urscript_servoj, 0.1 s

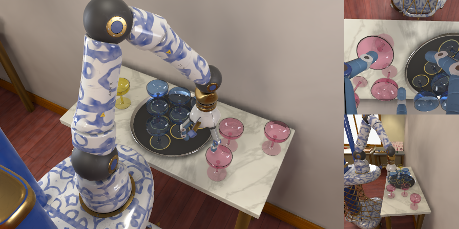R joints -7 19 -38 128 19 38 -105, 369 -154 165, 0 1 -100, 49 87 1, 92, tips 0 -54 146, 47 27 146, -47 27 146. Torso joints 520. Base. Camera -230 -405 1011, 56 34 -75, 49 -87 -3
servoj([-0.1245, 0.3291, -0.6623, 2.2385, 0.3348, 0.6714, -1.8389])
rq_move(90)
set_thumb([0.000, -0.054, 0.146])
set_index([0.047, 0.027, 0.146])
set_middle([-0.047, 0.027, 0.146])
set_torso([0.520])
set_base([0.000, 0.000, 0.0000])

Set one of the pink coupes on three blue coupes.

servoj([0.0076, 0.3856, -0.6419, 2.1837, 0.3668, 0.6754, -1.9641])
rq_move(89)
set_index([0.047, 0.026, 0.146])
set_base([0.000, 0.000, 0.0001])
